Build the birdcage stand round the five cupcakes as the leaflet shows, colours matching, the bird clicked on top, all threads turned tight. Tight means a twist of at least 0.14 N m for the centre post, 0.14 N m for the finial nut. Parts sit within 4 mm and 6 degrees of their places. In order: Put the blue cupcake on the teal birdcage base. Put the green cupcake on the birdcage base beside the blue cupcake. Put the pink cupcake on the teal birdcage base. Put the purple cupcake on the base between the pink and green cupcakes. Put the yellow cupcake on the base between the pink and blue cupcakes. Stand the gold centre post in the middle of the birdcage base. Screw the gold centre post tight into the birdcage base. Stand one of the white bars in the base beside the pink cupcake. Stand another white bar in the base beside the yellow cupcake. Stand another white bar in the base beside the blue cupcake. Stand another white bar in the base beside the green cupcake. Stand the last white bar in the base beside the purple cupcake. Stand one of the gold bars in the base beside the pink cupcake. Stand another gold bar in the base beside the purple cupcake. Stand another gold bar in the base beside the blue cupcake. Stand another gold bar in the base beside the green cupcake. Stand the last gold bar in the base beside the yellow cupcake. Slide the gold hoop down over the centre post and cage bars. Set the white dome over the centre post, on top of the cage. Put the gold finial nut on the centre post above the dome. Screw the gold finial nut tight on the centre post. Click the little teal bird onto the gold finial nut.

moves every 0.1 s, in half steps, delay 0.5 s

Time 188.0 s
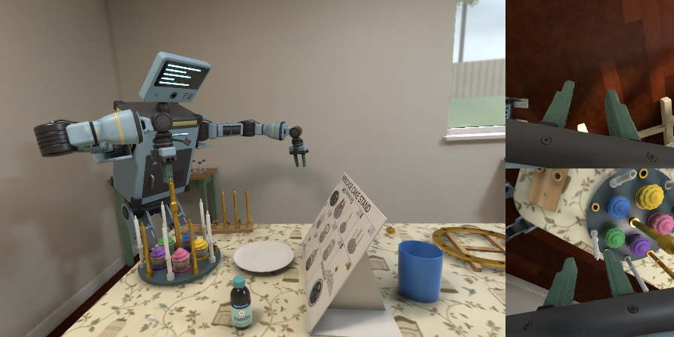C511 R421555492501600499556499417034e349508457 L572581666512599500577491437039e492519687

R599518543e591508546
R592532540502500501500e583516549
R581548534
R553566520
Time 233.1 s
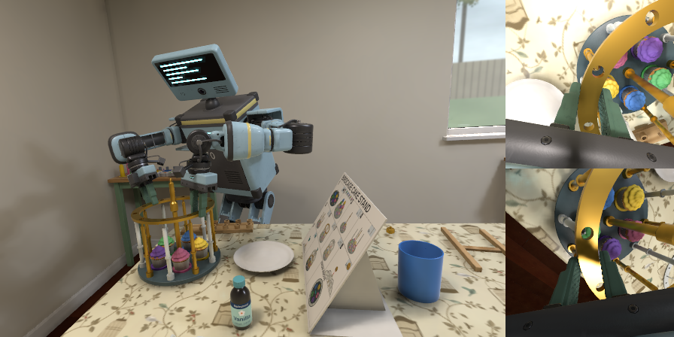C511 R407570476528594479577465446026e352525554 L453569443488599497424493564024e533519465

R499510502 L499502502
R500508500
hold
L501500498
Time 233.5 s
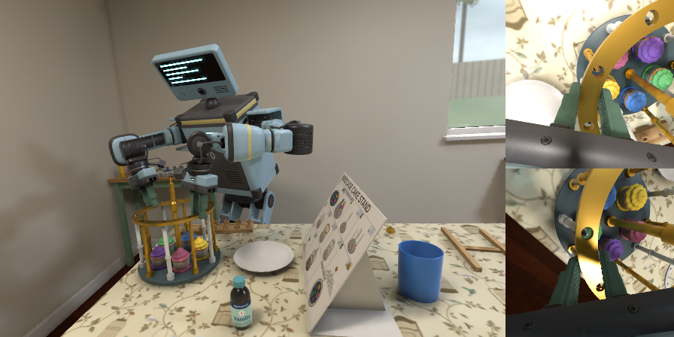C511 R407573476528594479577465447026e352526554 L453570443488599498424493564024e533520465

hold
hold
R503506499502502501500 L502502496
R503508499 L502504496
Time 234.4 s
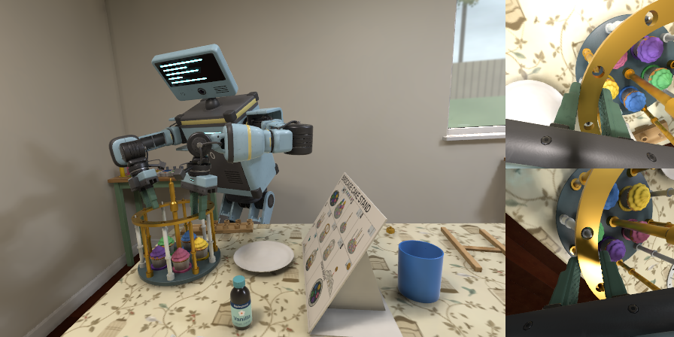C511 R406574476527594479577465446026e352527555 L453571443488599498424492564025e533520465

R501508498 L502514496
R501510498 L501518498501500503500
R501512498 L502522496
R500512496 L500526496
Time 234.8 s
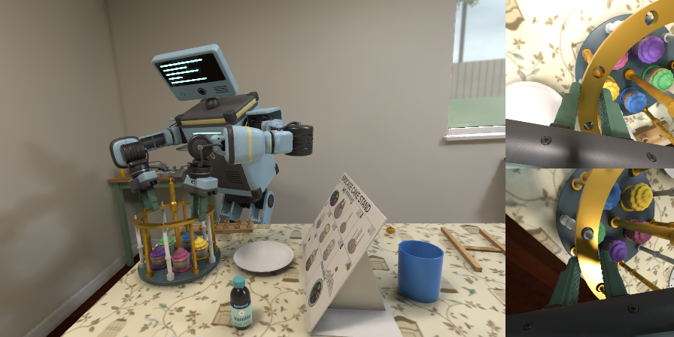C511 R407576476527594479577466446026e352527554 L453572443487599498424491565025e533521465

R500502496500500500500 L500502496503500504500
R500500496502500501500 L503500495502500501500
hold
R501500498 L502502496
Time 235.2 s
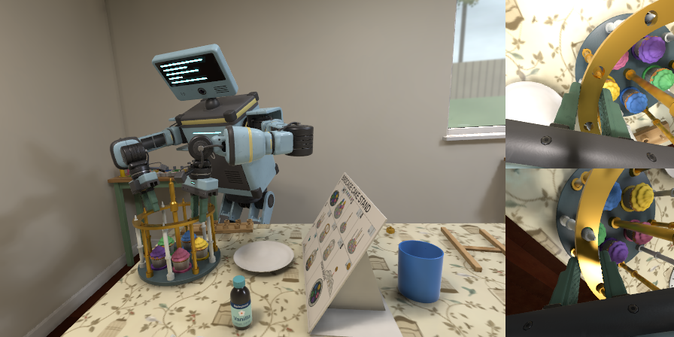C511 R407577476527594479577465446026e352528555 L453573443487599498424491565025e534521466

hold
hold
R501502498 L502504496
R501508498 L502512496498500499500
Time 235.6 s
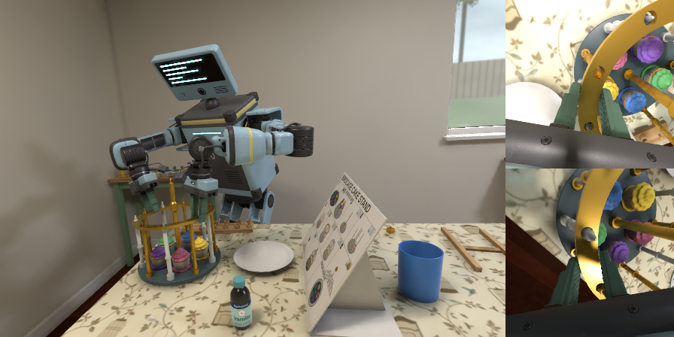C511 R406577476528594479577465446026e352529555 L452573443486599499424490565025e534521466

R503514499501502503500 L503520495
R501520498500502500500 L503530495503500504500
R501524498 L503540495507500508500
R500524496501500498500 L505548494509500509500
R500522496501500498500 L506556492508498506500
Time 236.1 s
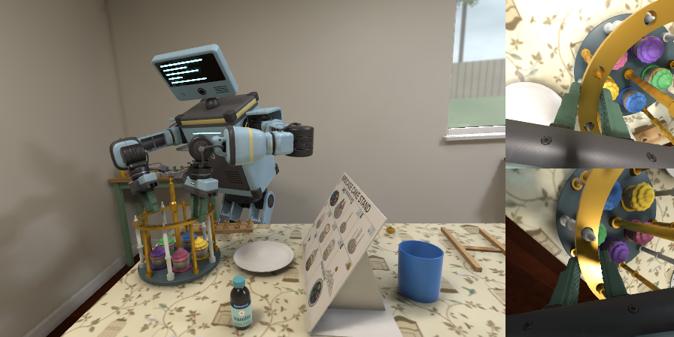C511 R407577476528594479577466446026e352529555 L452573443486599499424490565025e534521466

R497522496501502498500 L506556492509498505500
R496522498501502498500 L508556493509498505500
R496522498501502498500 L511558492509496505500
R495522497504502497500 L514560489508496502500
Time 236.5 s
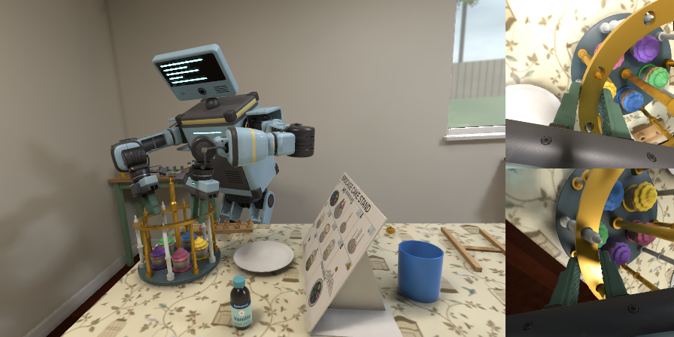C511 R407580477528593477576464446026e352530555 L452573443481598501426485566025e535522466

R494524499504502497500 L516562490511494501500
R491528500 L517562488511494501500
R491536500503502499500 L520566488509496500500
R490542502504504497500 L522566484509496500500
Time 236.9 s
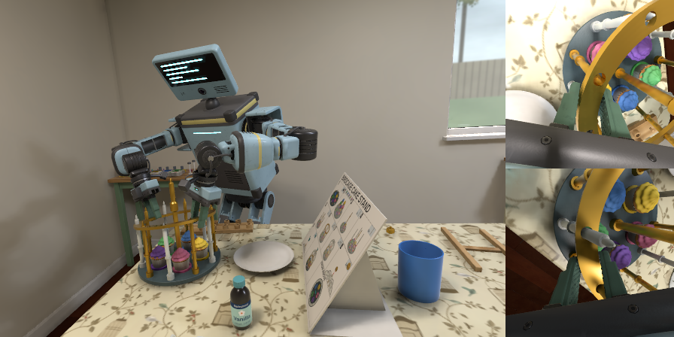C511 R408584476531592475576461448026e352533556 L451577444473596508429475566025e537525467

R488550501 L522572482
R487556500 L525574481505494494500
R486562502 L528574480
R485570504 L531576480
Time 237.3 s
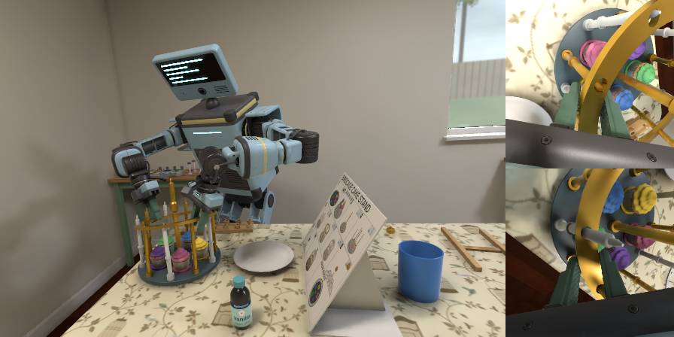C511 R408585476534590473575457450026e351535557 L450579444465593514433465565025e539528468

R499506488502500501500 L500508487504500502500
hold
hold
hold
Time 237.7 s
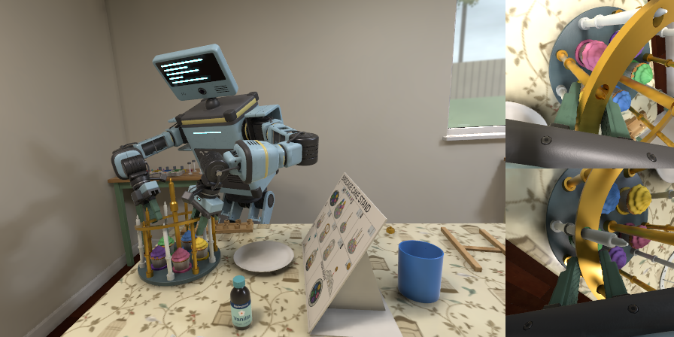C511 R408585476537588470573453451026e351537559 L449582445463591516434462564024e538529468

hold
hold
hold
R500504496500498500500 L510502494
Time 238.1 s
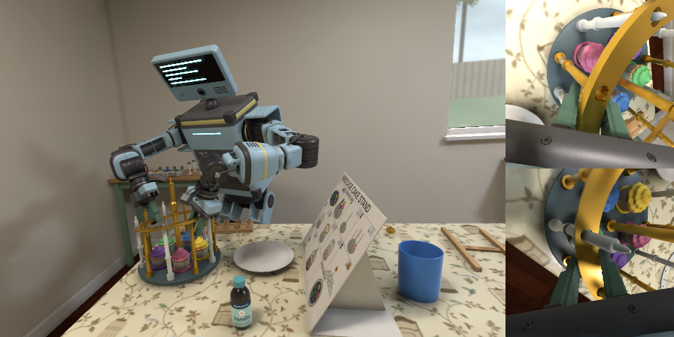C511 R408586474538588471572452450026e350538559 L448582444462591518434460563024e538530468

R499504497 L509500496498498499500
R498504499500496500500 L510500498
L510500498501498498500
hold
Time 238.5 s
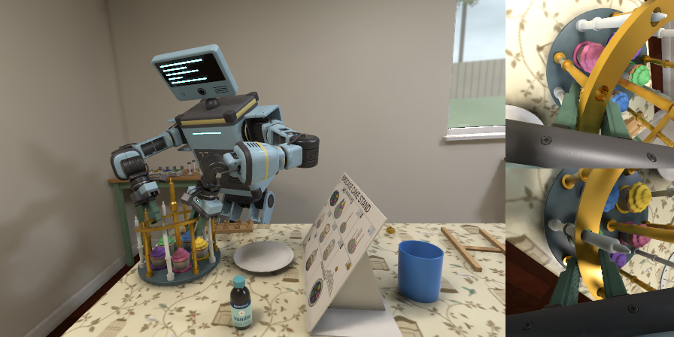C511 R408586474537588470573453450026e351537559 L448582444461590518434459563023e539530468

L508500497
hold
hold
R498504504 L505496498
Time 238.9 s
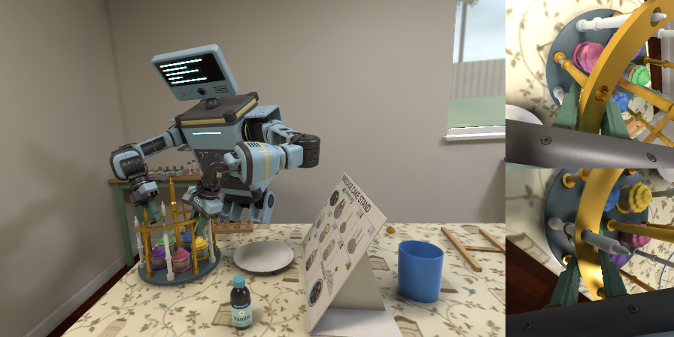C511 R408585474537588471574453452026e351537559 L448582445461590517433459562023e539530468

L505494498
R496504504 L504492500
L504494500
R497504505
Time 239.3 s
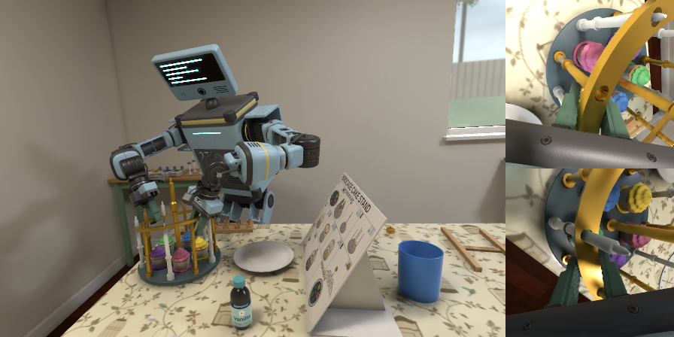C511 R408585474537588471574453452026e351537559 L448582445461590517433459562023e539530468

hold
hold
hold
R496502504504498502500 L505498498
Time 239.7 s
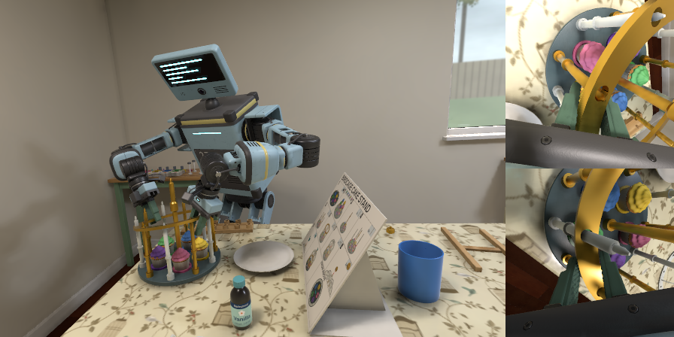C511 R408585474538588470574452452026e350537559 L448581445461591517433460562023e539530468

R496500504505498503500 L504498500502500501500
R496498504507500504500 L504500500504500502500
R496496504 L503500499504500502500
hold
R496500504504500502500
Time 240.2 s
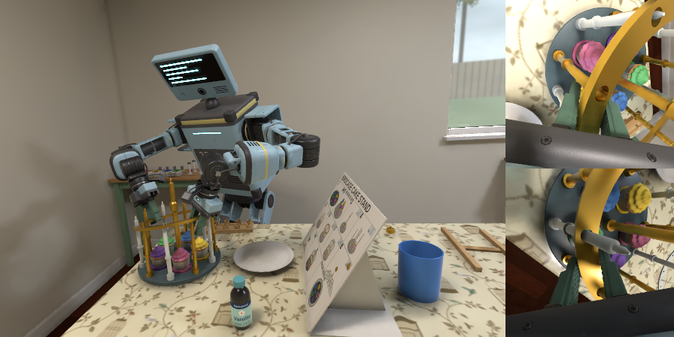C511 R408586475538588470573452452026e350537559 L448581445461591517433460562023e539530468

R496500504
hold
hold
R496496504505500503500 L504498500502498501500
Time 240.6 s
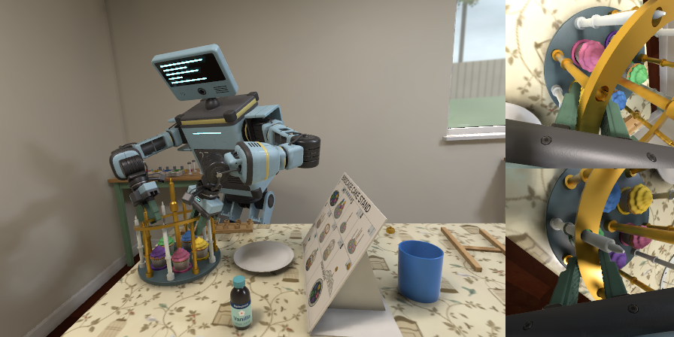C511 R408585475537589472574454451026e351536558 L448581445460590519434458562023e539530468

R494492504 L504498500504498502500
R493490505506500505500 L503498499505498503500
R495490506507500504500
R495490506507500504500 L503498499504498500500
R495490506 L504500500504498500500
R496492504505500503500 L504500500
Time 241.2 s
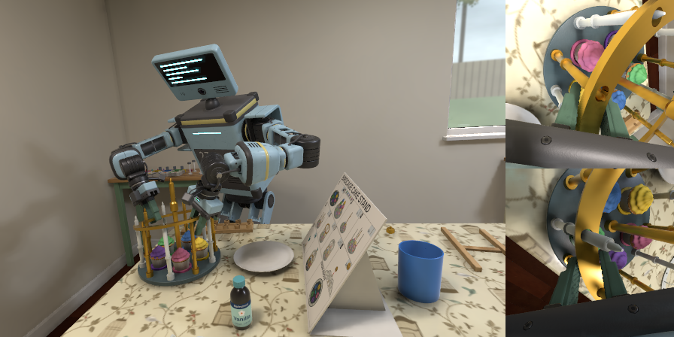C511 R408585475536589473575455451026e351536558 L448581445460589519434457562023e539530468

hold
L505500498501498498500
R496498504502502501500
hold
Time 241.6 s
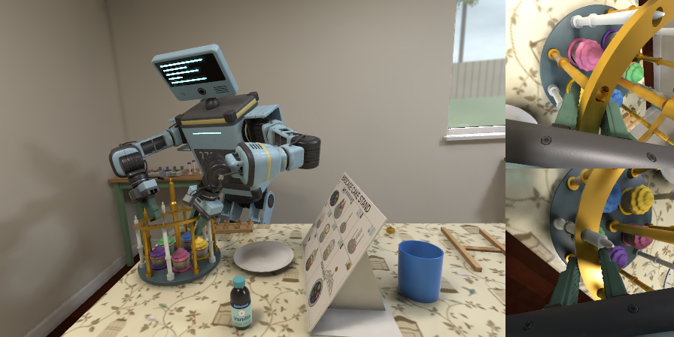C511 R408583475535591476576458450026e351534557 L448581446458588522435454560023e539531469

hold
R496498504500502504500 L504500497497498501500
R494496504497502505500 L504500497496500504500
R495494502496502507500 L503500495495500506500
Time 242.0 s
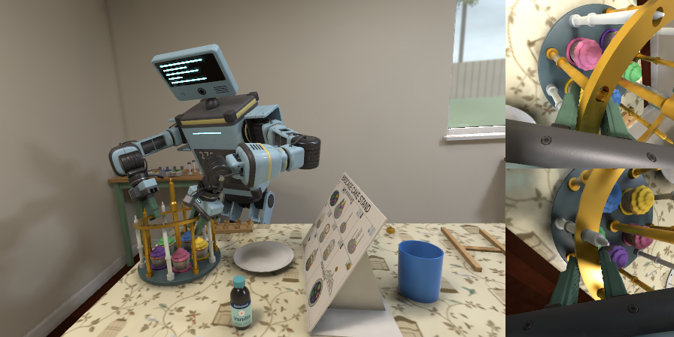C511 R408582475534591477576459449026e352533556 L447581446457587523436452560023e539531469

R495494502495502509500 L501500494495500506500
R495494502495504509500 L501500494493500505500
R495496502494502508500 L501500494493500505500
R495496502495502509500 L501502494493500505500
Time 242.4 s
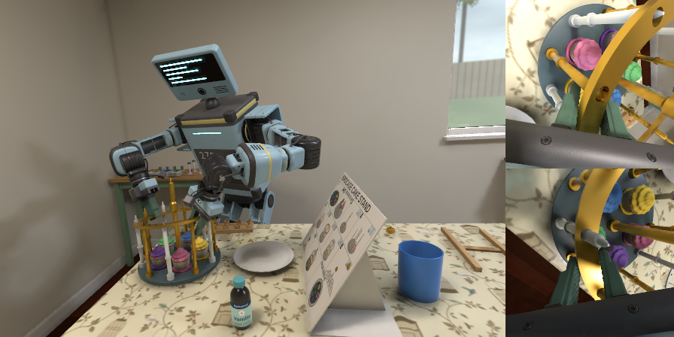C511 R408582476532592476576460449026e351533557 L447581446455587522437452561023e540531469

R495496502495502509500 L501502494493500505500e506494501
R495496502
L501504494497500501500
L503504495
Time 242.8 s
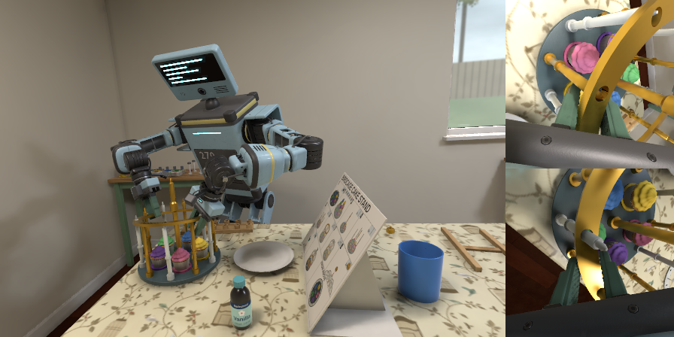C511 R407582475528592473578462450026e351532557 L447581446452585520439451563023e542532470

hold
hold
R495494502504500500500 L504502496502500496500
R495492502508500497500 L504502496506500496500
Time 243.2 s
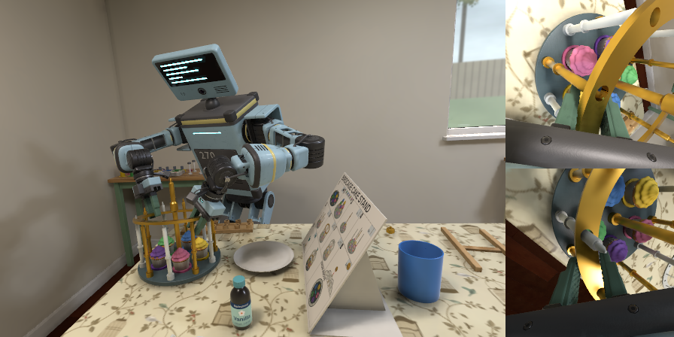C511 R407581476524592470578463450026e351531557 L446581445449584518441450564023e543531470

R496490503511498496500 L505500498507500495500
R496490503511498496500 L507500499508498493500
R497490505511500496500 L507498499508500493500
R496488504509500496500 L505498498508500493500
R496488503509500496500 L505496498508498493500
R496488503509498496500 L507498499508498493500
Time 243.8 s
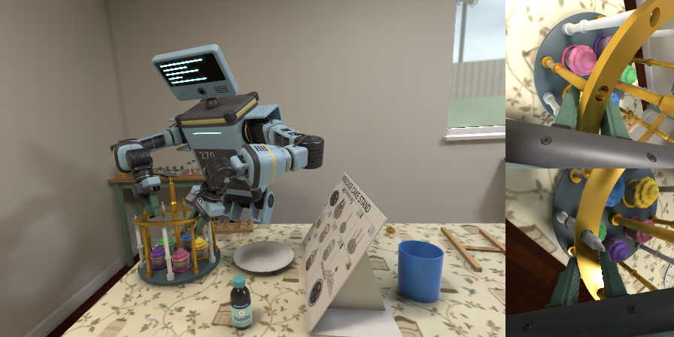C511 R407581475525593472578464449026e351531556 L446581445449584520441449563023e542531470

R496488503512498495500 L507498499509498491500
R496490503512500495500 L507498499509498491500
R496490504509500496500 L506498501508500493500
R496490504509500496500 L504498500508500493500
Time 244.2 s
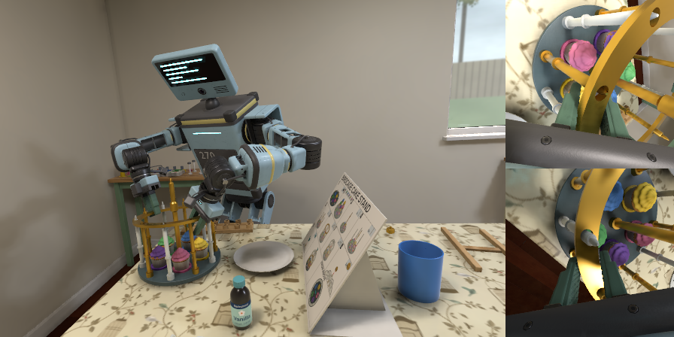C511 R407579476528594479577465447026e353530555 L447581446452584526440447559023e540532469

R496490503
hold
L507500499
hold
